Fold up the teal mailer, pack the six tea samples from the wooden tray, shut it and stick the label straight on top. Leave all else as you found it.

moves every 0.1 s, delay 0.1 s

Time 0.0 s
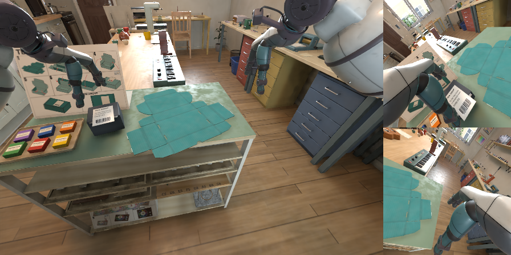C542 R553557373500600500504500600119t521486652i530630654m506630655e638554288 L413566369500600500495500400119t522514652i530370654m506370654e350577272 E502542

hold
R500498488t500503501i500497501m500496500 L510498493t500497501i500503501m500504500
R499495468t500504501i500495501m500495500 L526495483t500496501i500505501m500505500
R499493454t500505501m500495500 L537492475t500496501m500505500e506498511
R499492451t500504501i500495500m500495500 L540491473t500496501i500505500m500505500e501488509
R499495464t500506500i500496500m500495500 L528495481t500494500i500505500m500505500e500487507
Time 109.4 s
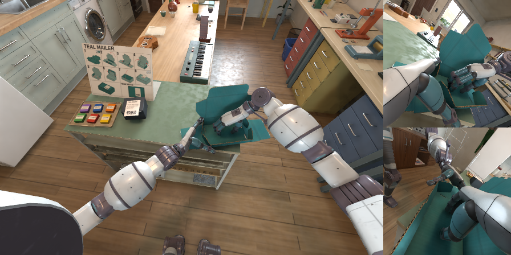C555 R545670361494600500401494492054t522521653i530595655m506596655e622619267 L525667350595532507508499400119t520516651i541318614m506315631e392646242 E508555

Lt496502499i498498496
Li496497496
Lt499498500i497497496
Lt500497501
Li501500500
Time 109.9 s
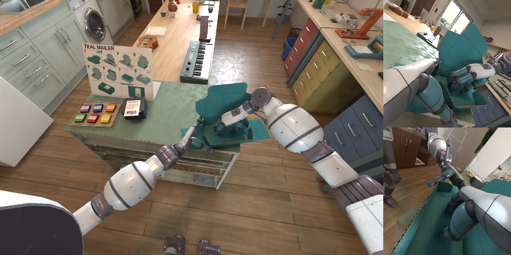C555 R545670361494600500401494492054t522521654i530595655m506596655e622619267 L525667350594532507508499400119t515516650i536316611m506315631e392646242 E508555

Lt500501500i504503504
Rt501495500 Lt500501500i504504506
Lt500499500i505506508
Li505506508
Lt500499500
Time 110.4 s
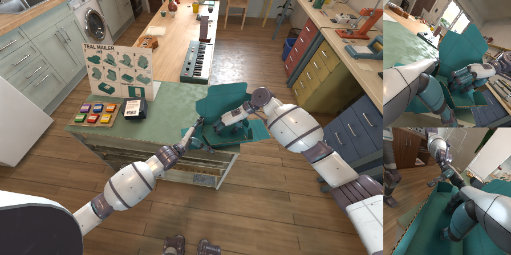C555 R545670361494600499401494492055t522520653i530595655m506596655e622619267 L525667350594532507508499400119t515515651i539319615m506315631e392646242 E508555

Lt500502499i503503503
Li501498497
Rt500497500 Li499497497
Rt500498500 Lt501502500i497497496
Li495497496
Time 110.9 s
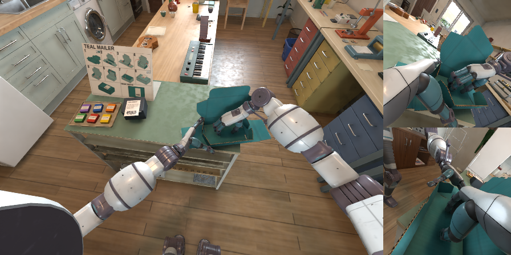C555 R545670361494600500401494492056t521519653i530595655m506596655e622619267 L525667350595532508508499400119t515516650i539320617m506315631e392646241 E508555

Rt501498501 Lt500501500i495498497
Lt499498501i498500500
Rt501498501 Lt499496501i502501501
Li503503504
Lt501490502i506506507
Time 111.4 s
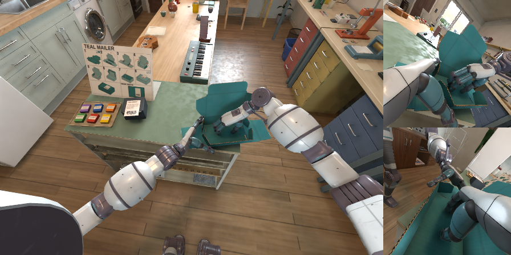C555 R545670361494600500401494492056t521520653i530595655m506596655e622619267 L525667350594532507508499400119t514515651i535319614m506315631e392646242 E508555

Rt501499501 Lt501494501i507508509
Lt501496501i507509510
Lt500502500i505509509
Rt501499500 Li502508507
Rt501500500 Lt500501500i498504504
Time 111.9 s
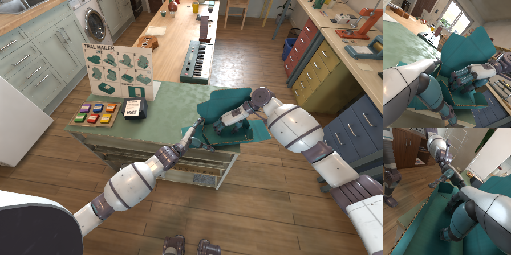C555 R545670361494600500400494492056t521519654i530595655m506596655e623619267 L524667350594532508509499400119t515509652i541326623m506315631e392646241 E508555

Lt500498500i495500500
Li492496496
Lt509500500i492494493
Rt501500500 Lt506503500i493494493
Li500497496
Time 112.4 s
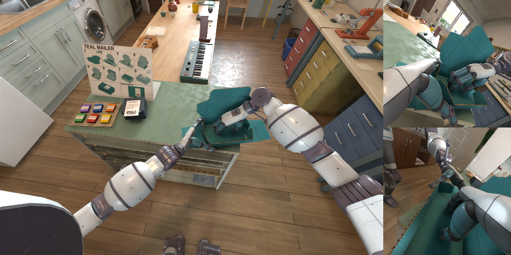C555 R545670361494600500400494492056t521520653i530595655m506596655e622619267 L525667350594532507508499400119t519509652i532322618m506315631e392646241 E508555

Rt501500500 Lt503505499i505501502
Lt503504499i508504505
Rt501501500 Lt504502500i511507508
Lt502498501i512509510
Lt501497501i512510510
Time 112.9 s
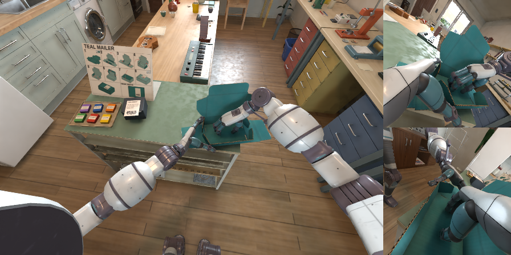C555 R545670361494600500400494492056t521519653i530595655m506596655e622619267 L525667350594532508508499400119t525514652i539322619m506315631e392646242 E508555

Lt501496501i507508508
Li500502502
Rt501502500 Li492497497
Li487494493
Rt501503501 Li487495492
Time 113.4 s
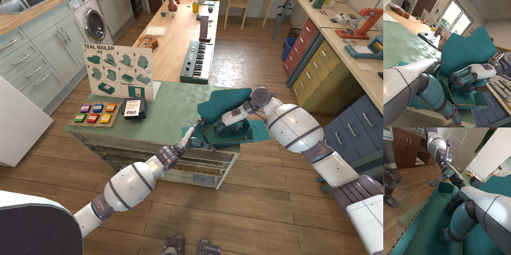C555 R545670361494600500400494492056t521519653i530595655m506596655e622619267 L525667350594532508509499400119t526510653i540324621m506315631e392646241 E508555

L501501502500502501500t502503500i494497496
L501501505500503501500i503501501
Rt501502500 L501501507500503500500t500502499i506503504
L501501507500504500500t498502499i506504505
L501500506500504500500t496502499i506503504
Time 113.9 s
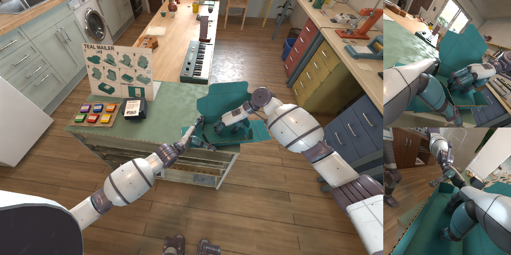C555 R546670361494600500400494492056t521520654i530595655m506596655e623619267 L525667352595532505505499400119t527513652i534321616m506315631e390644246 E508555

Rt501503500 L501500506500504500500t498501500i506503504
L502501504t498501500i506503504
L501500503500502500500t501500500i506503504
Li504504505
L502500500t499500500i502504505
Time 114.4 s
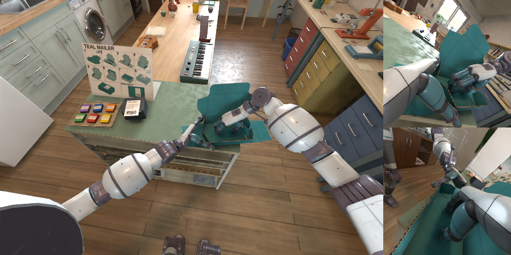C555 R546670361494600500400494492056t521519653i530595655m506596655e623619267 L525667354595532501501499400119t525515652i540322619m506315631e386641253 E508555

Rt502504500 Lt501500500i499500500
Lt502501500i497497497
Rt502505500 Lt501501500i496497497
Li496497496m500508507
Li498498496m499508507
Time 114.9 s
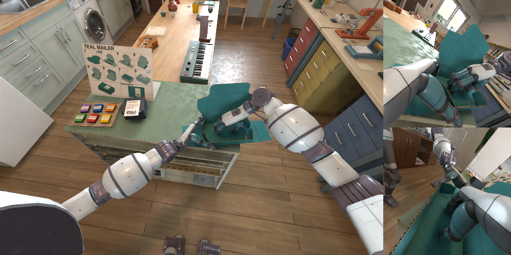C555 R546670361494600500400494492056t521520653i530595655m506596655e622619267 L525667354595532501501499400119t526516651i536320616m506315631e386641254 E508555

Lt498500500i501498497m499508507
Lt497500500i503500500m499508507
Rt502505499 Li503504505m499508507
Li503505507m499508506
Rt502506499 Li503506507
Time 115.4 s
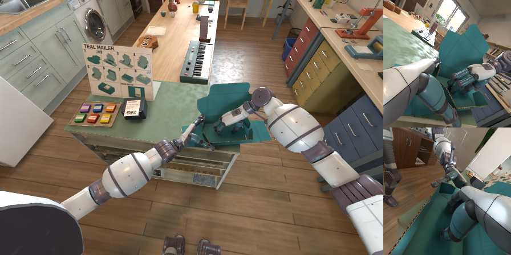C555 R546670361494600500400494492056t521519653i530595655m506596655e622619267 L525667354595532501501500400119t523516651i537320616m506324639e386640254 E508555

Rt502506500 Li504506506
Li504501501
Li504500499
Rt502507500 Li503498497
Li501498497
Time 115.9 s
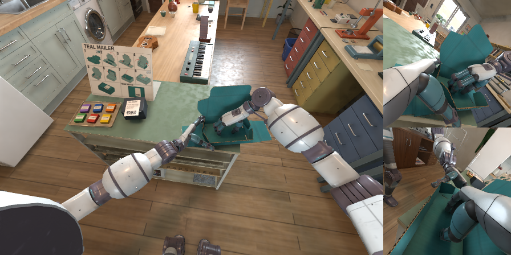C555 R546670361494600500400494492056t521519653i530595655m506596655e622619267 L525667354595532501501499400119t522516651i539324621m506327641e386641254 E508555

Li500496496
Li499497496
R499508499t502507500 L502500501t502501500i499498498
R498510499 L501499503t504501500i499501501
R498512498 L501498505t507502500i499503504
L501498507t508501500i500505506m501502502
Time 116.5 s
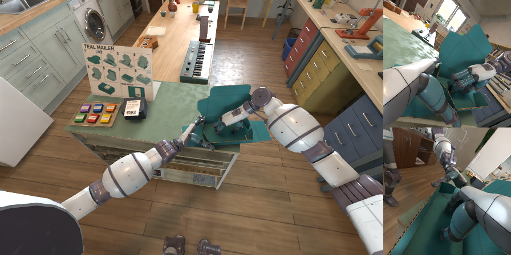C555 R546671361495600500400495492055t522520653i530595655m506596655e622619268 L525667354595532501501499400119t523517651i537320616m504328641e386640255 E508555

L501498507t505499500i501506506
Lt497498500i503504504m501502501
Rt502507500
hold
hold
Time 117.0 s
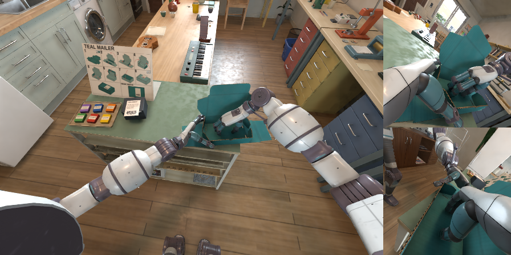C555 R546671361496600500400496492055t521520653i530595655m506596655e622619268 L525666356595532500501499400119t526518650i536326622m505331643e386640257 E508555

L498499503501506501500t496494502i495536526m501542511
L494499504501511500500i493554532m501544511
L491499507501512500500t497489504i494550528m501535509
L493501505500512500500t500487504i498527512m501517504
R499511499t497508500 L495500506500511500500t501486504i500514504m500508502
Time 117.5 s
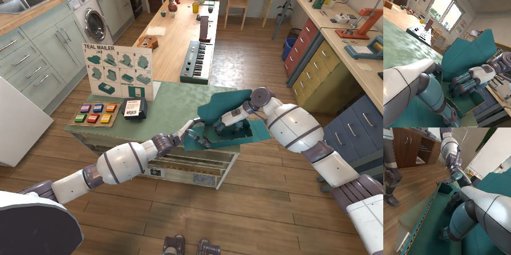C555 R546671361496600500400496492055t526520653i530595655m506596655e623619268 L522666357594532491491500400119t521516651i530366650m505366653e377628271 E508555

Rt496507500 L495500508500510501500t500494502i500513503m500503501
Rt495506500 L493501509500509501500
Rt494505500 L494501509t500498500i500512502m501502500
Rt493504500 L497501507
L499500504m500502500
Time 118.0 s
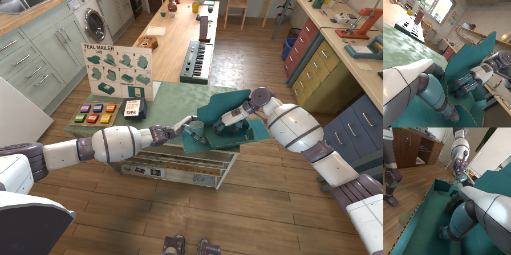C555 R546671361496600499400496492052t526523653i530595655m506596655e622618268 L518666361592532478477500403106t521502655i530380655m506373655e371609294 E508555

Rt492503500 L499500504t500498501i500506501m500502500
Rt492503499 Li500506501m500503500
Rt492503499 Lt500498500
Rt491503499
hold
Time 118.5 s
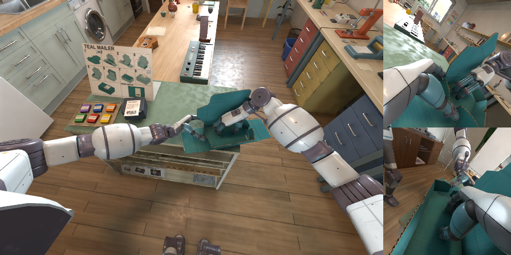C555 R546671361496600499400496493053t524522653i530595655m506596655e622619268 L518666362592532477476500403098t522499656i530384655m506377655e371607296 E508555

Rt490502499
hold
Rt490502499 Lt500505500i500498501m500498500
Lt500511498i500492500m500494500
Rt490502500 Lt500514497i500490499m500493499
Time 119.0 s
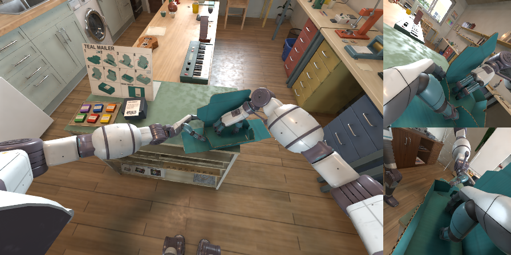C555 R546671361495600499400495493054t523521653i530595655m506596655e623619268 L518666362592533477476500403102t522501655i530383656m506376655e371607296 E508555

hold
Rt490502500 Li500493498
Rt490501500 Lm500499500
hold
hold
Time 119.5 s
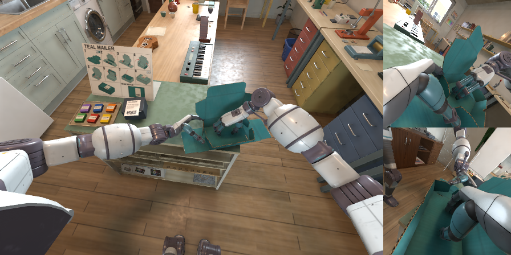C555 R546671361495600499400495493054t523521653i530595655m506596655e623619268 L518666362592532477476500403119t521513652i530370653m506370654e371607296 E508555

L501502501499500500500i502489495m500486497
Li503492497m500482495
L500501502i504493497m500482495
Rt490500499 L500501502i503492496m500482493
Li503493496m500482492
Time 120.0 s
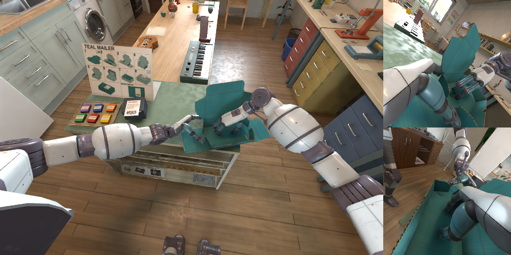C555 R546671361495600499400495493054t523521654i530595655m506596655e623619268 L518666362592532477476499403119t521514652i533362650m506351650e371607296 E508555

Li503493496m500485492
Li502493496m500489495
Li500492496m500493497
Li498492496m500495498
Rt490500500 Li499492496m500494497
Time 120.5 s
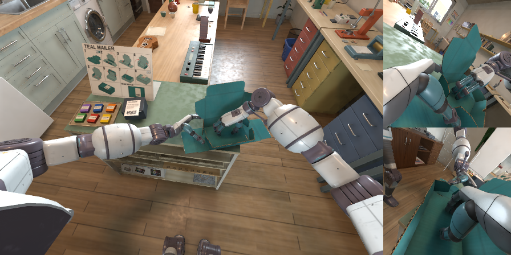C555 R546671361495600499400495493055t523521653i530595655m506596655e623619268 L518666362592532477476499403119t522514652i535356647m506330640e371607296 E508555

Li500493495
Li501493495m500495497
Li501493495m500495497
hold
Rt490499499 Li501493495m501496498
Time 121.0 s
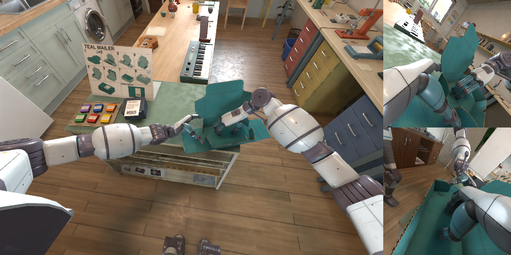C555 R546671361495600499400495493055t523521653i530595655m506596655e623619268 L518666362592532477476499403119t522514652i535349643m506322636e371607296 E508555

L501502503i501493495m501497498
Li501493495
L500502502i501493495
Li501493495
Rt489499500 Li501493495
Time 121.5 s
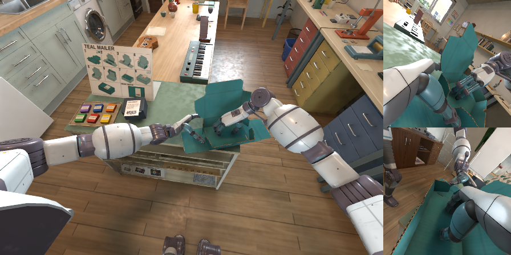C555 R546671361495600499400495493055t523520653i530595655m506596655e622619268 L518666362592532477476499403119t522514652i535344640m506319634e372607297 E508555

Li500493495
Li500494494
Li500494494
Li501493493
Li501490490
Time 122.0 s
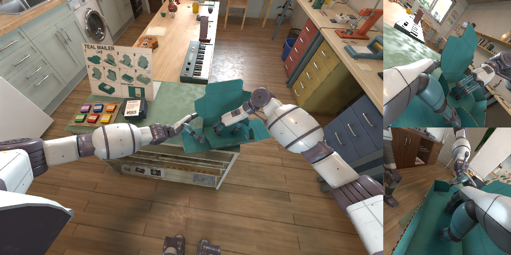C555 R546671361495600499400495493055t523520653i530595655m506596655e623619268 L518666362592532477476500403119t522514652i536334631m506319634e372607297 E508555

Li501490490
Li501493492
hold
Rt490499500
hold
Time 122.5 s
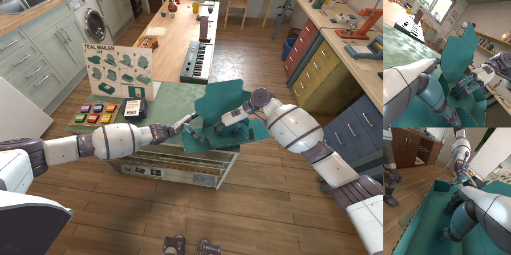C555 R546671361495600499400495493055t523520653i530595655m506596655e623619268 L518666362592532477476499403119t522514652i537323620m506319634e372607297 E508555

hold
L502505489500499500500
L503507476500497500500
L504506473500495500500
L506502478500493500500
L507502482500493500500
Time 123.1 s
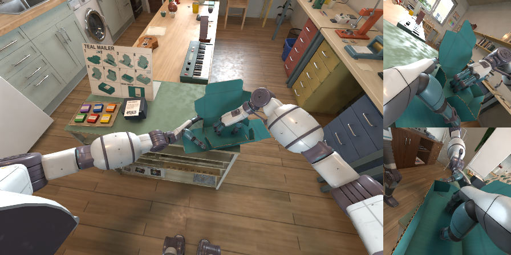C555 R546671361495600499400495493055t523520653i530595655m506596655e623619268 L519667354593532481480500402119t522514652i537323619m507319634e371616284 E508555

L508502485500492500500
L510501489500490499500
L512502492500488499500i501500501
L512502495500487500500i502501501e547544433
L513502499500486500500e551538439
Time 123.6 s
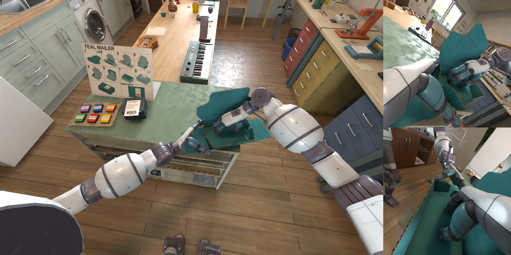C555 R546671361495600499400495493055t523520654i530595655m506596655e623619268 L523667347595532496496500400119t522514652i537322619m507319634e381638253 E508555

L512502501500488500500i502501500e551530449
L510501503500491500500i501501501e541520463
L507501504500494500500i500501501e528512478
L503502507e515506492
Rt491498499 L501502509i499501501e505502502
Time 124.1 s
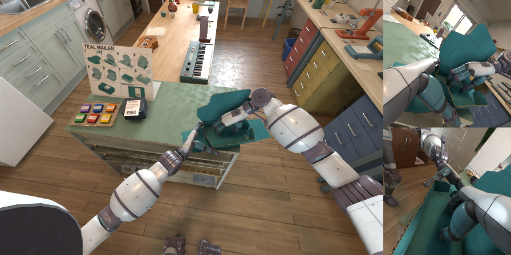C555 R545670361495600499400495493055t523521654i530595655m506596655e622619268 L527667348594532513514499401119t522514652i538323619m507319634e402651231 E508555

L500501510i498500500e500500507
L500501508i498501501e499500507
Rt493499500 L500501505i499500501e500500504
Li501499499e501500501
Li502499499
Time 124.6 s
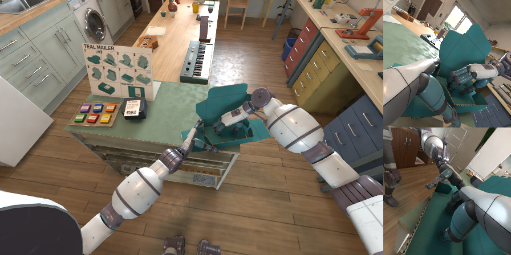C555 R545670361495600499400495493055t520520653i530595655m506596655e623619267 L527667351594532514515499401119t522515651i536324620m507319634e403651232 E508555

Rt494499500 Li503499498
L501501503i504499498
Rt495499501 L501500505
L500500505i502500500
L500500504i501502503
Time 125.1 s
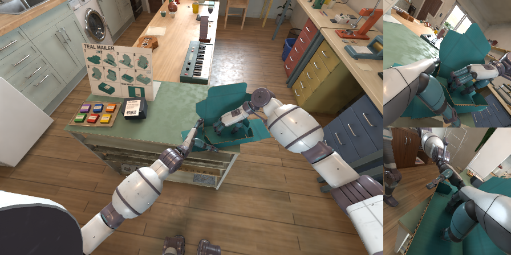C555 R545670361495600499400495493055t520520653i530595655m506596655e623619268 L527667351594532514515499401119t521515651i538322618m507319634e403651233 E508555

Rt496499500 Li500503504
hold
hold
Rt496499500 Li500498498m499511509
Rt497499500 Li500496496
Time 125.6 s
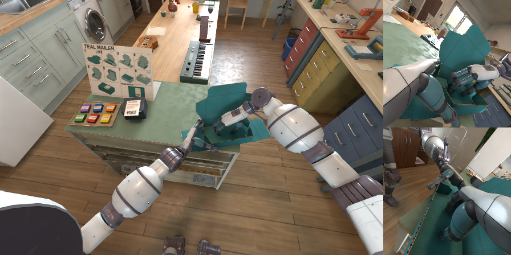C555 R546670361495600500400495493055t521520654i530595655m506596655e623619268 L527667352594532514515499401119t521515651i537324621m507319634e403651233 E508555

Li501496494m499511508
L501501502i502497496m500512508
Li503497495m500512507
Rt497499500 Li504497495m500512507
Lm500512507
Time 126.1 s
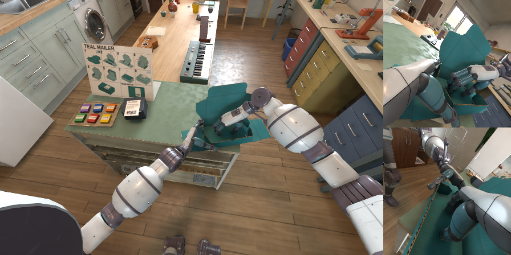C555 R546670361495600500400495492055t521520653i530595655m506596655e623619268 L527667352594532515516499401119t521515651i537321618m506333645e403651233 E508555

Rt498499500
hold
hold
hold
R500510502493500502500t499503500i500497500m500496500
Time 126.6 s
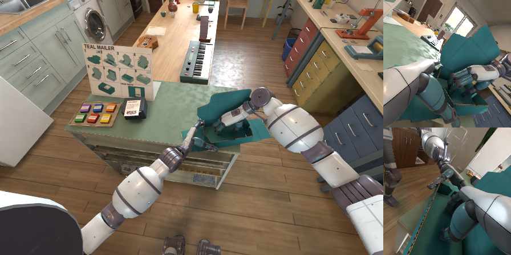C555 R546670361495600500400495492055t522520653i530595655m506596655e623619268 L527667352593532515516500401119t521515651i540321617m505339648e404651232 E508555

R499508505485500500500t500505500i500495500m500495500
R498507507482500500500m500495500
R498506507481500499500i500495500m500495500 L502502501499501500500
R499506505483500499500 Li498497496
R500505504487500498500t500505500 Li496496495
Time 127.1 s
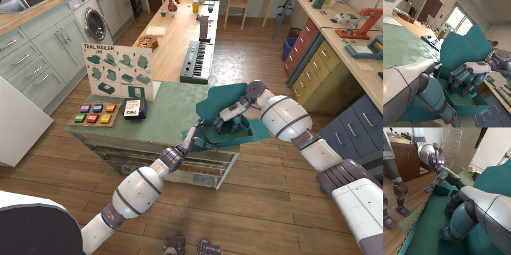C555 R545670362498596473400496494045t522523653i530589655m507589654e615616279 L527667352593533515516500401119t522516651i540321617m506339648e404651232 E508555

R501505502492500498500t499500500m499502501 Li495496495
R501506500498500499500t501512498i500492498m499498500 Li498497495
R501506497507500500500t502524494i500484496m499495499 Li501500500
R502505494515500502500t502526494i500484496m499493499
R503497493519501503500t499493502i500507502m499503503
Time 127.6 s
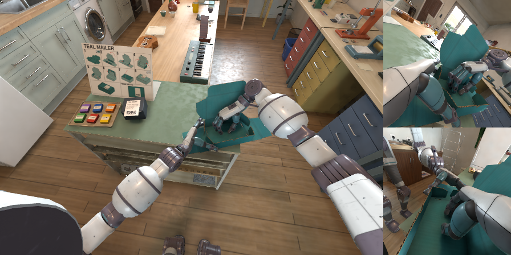C555 R545670362498596472400495493020t523541650i530577652m506584652e613616282 L527667352593532515515500401119t522515651i536319615m506341649e403651232 E508555

R504486492520501503500m500507503 L501501499i501501501
R506473493514501503500m500507502 Lm500504502
R510466492506502502500 Li501500500m500505502
R515458491503504502500 Lt500498501
R521455490503505503500i500501500e528483482 Lm501505502
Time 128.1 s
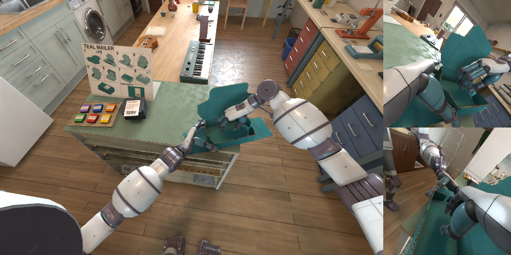C555 R548658359493600497400493495039t521529653i530587655m506589655e625616267 L527667352594532514515499401119t522515651i538320617m506345651e403651233 E508555

R534463489502507508500 Lt500497501i500499499
R546475490502509513500
R555488490501511518500 L500502500500501500500
R558495492501512520500 L500501502500503500500
R553500494501511518500 L499501504500505500500
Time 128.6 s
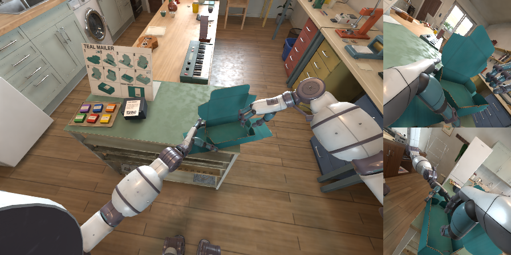C555 R569642354472596504405472510040t521528653i530588655m506589655e640610250 L527667352594532513514500401119t522515651i538319615m506346652e402651234 E508555

R543501495501509514500 L498501506500506500500
R525502497500505508500 L497501508500508500500
L496500508500509500500
R500502501 L495500509499509500500
L494501509499510500500
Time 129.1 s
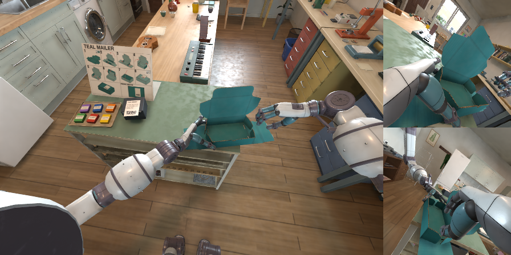C555 R584642352457590509412456519040t521528653i530588655m506589655e643611236 L526667355595533501501500400119t522515651i538319615m506346652e389643251 E508555

L495500509500510500500
R503504499500500502500 L493501509500509500500
R513518498502499511500 L492501508500509500500
R524533497504498520500 L489500509500508500500
R529542496505498524500 L488501508499506500500
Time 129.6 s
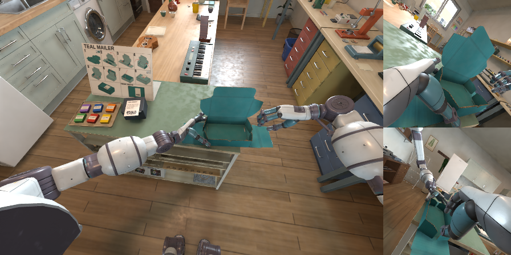C555 R587646352447584510417446517040t521528653i530588655m506589655e642613236 L523667359594532485484500401119t522515651i538319615m506347652e376624279 E508555

R527540497505499523500 L488500507499505500500
R515526498503499515500e483514510 L487500505500504500500
R504510499 L486500504500503501500
L488499502
L489500501
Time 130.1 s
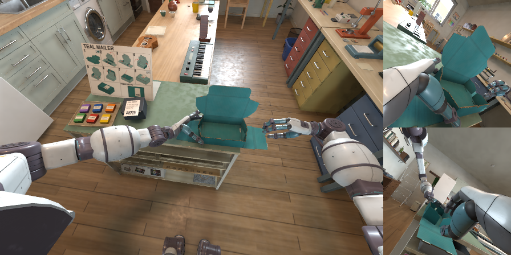C555 R595659350426566514435425512040t521528653i530588655m506589655e632624238 L516667362592533479478500403119t522515651i538319615m506347652e370608293 E508555

L493501500
L495500501
hold
hold
hold
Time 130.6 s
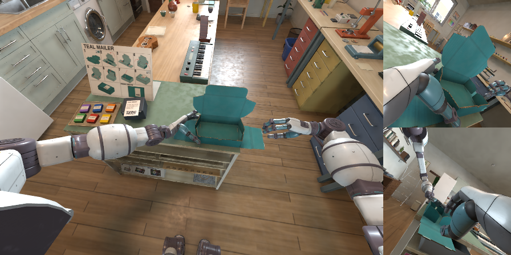C555 R595659350427567513435425512040t521528653i530588655m506589655e632623238 L513667362592533478477499403119t522515651i538319615m506347652e368604294 E508555

hold
hold
L500499499
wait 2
L500500499
hold
R500501500 Li500502503
R502513501500499500500 Lm500505502
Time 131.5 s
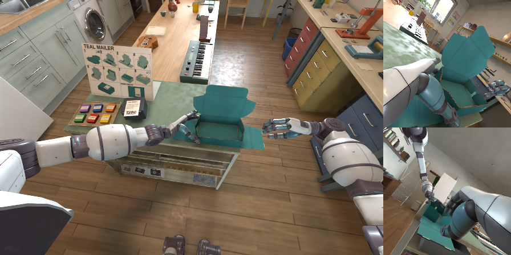C555 R595659351427567513435425512040t521528653i530588655m506589655e632623238 L513667362592533478477499403119t522515651i538319615m506347652e368604294 E508555

R504528503500498500500 Li500502502m500506502
R504536504500497500500
R501534504499497500500 Lm500506502
R489522504 Lt500497501i500501501
R475509504500499499500
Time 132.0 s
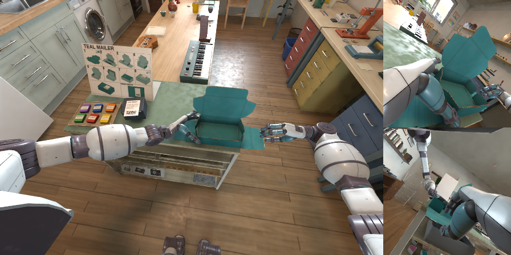C555 R596672352425566511435425510040t521528653i530588655m506589655e626626246 L513667361592533478477499403119t522516651i538321618m506349652e368605294 E508555

R465500504e494506496
R461496505e494506495
R469490504e496505494
R480483502e501503493
R489478502
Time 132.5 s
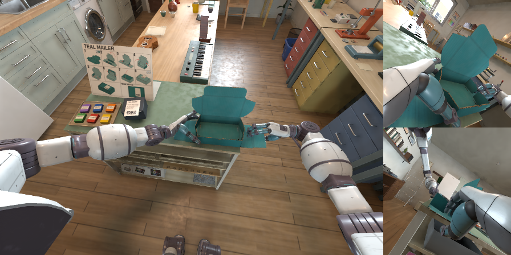C555 R579672354426567510434425509040t521528653i530588655m506589655e622629246 L513667362592533478477499403119t522516651i538322619m506349652e368604294 E508555

R489478501
R487478502
R486479502
R484481502
R482484502500500499500
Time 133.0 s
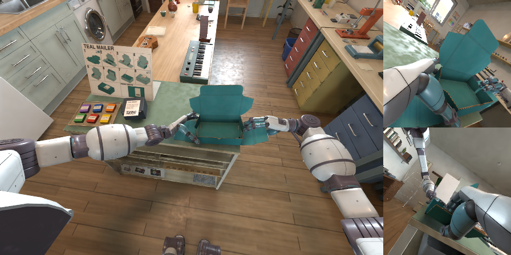C555 R573660355426567510434425509041t521528653i530588655m506589654e624629243 L512667362592533478477499403119t522517651i538322619m506349652e368604294 E508555

R481493502499500491500
R481503502497500480500e516485502
R482508502497500474500t501501499e520480506
R483507502497500473500e518479511
R485507502496500474500t501501499m500499500
